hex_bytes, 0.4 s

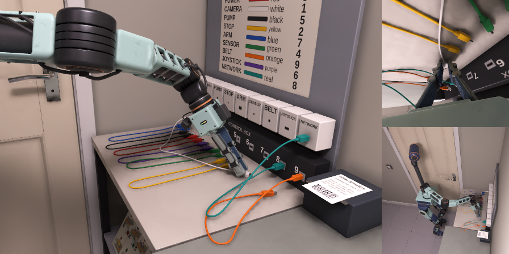R 133 380 778, 53 82 -20, 35 0 94, 16. Base. Camera 405, 0 33 94, 100 -1 0

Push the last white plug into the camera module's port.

7DD7FF6A379F800773FFF800800800
